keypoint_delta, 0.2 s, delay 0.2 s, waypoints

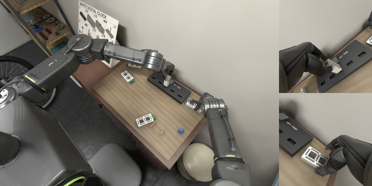R 240 642 321, -17 98 12, 59 0 81, 39, tips 12 4 104, 13 74 106, 5 36 62, -9 34 56, -18 33 50. L 93 573 446, 0 100 0, -71 -1 -70, 7, tips 13 -26 104, 13 -53 105, 6 -38 53, -8 -35 47, -18 -35 42. Base. Camera 696, -8 85 53, 100 9 0

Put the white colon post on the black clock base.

R502500500500499503495500496t500500500i500500500m500500500l500500498 L499508500506501506496501496t501486495i502514495m500500500r500500500l501501501 B500500500
